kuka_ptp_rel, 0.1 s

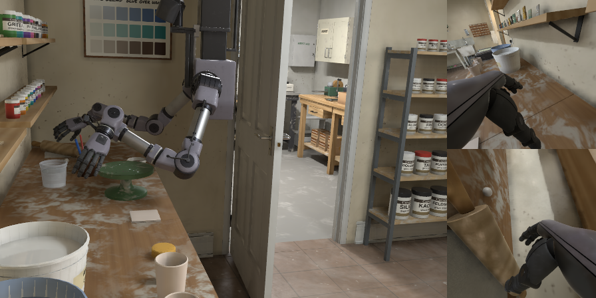R joints 36 16 72 42 -53 -76, 731 -363 87, 62 -23 -75, 55 81 20, 83, tips 15 -2 124, 25 95 126, 5 96 126, -15 95 122, -38 95 107. L joints 12 34 111 -9 -100 97, 491 539 176, 45 10 -89, 4 -99 -9, 96, tips 15 12 123, 26 -105 124, 5 -106 125, -16 -106 122, -40 -102 103. Torso joints 550. Base. Camera 205 2080 605, -13 -97 -22, -99 12 4

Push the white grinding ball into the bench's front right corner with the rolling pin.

R: PTP_REL {A1 0.67, A2 -0.17, A3 -3.04, A4 1.25, A5 1.66, A6 -2.27}
